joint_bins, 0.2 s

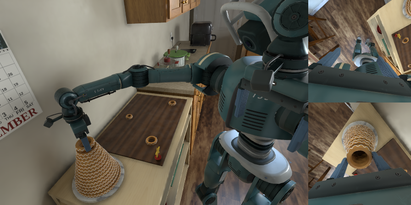R joints 92 27 -87 45 -91 95 8, 625 -275 238, -1 0 -100, 18 -98 0, 73. L joints 152 46 -99 120 -35 99 -104, 245 154 470, 0 0 -100, 0 -100 0, 110. Torso joints 498. Base. Camera 552 310 715, -33 -78 -53, -90 43 -7

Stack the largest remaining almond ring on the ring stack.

126 130 128 131 128 126 129 161 128 128 128 128 128 128 128 255 128 128 128 128
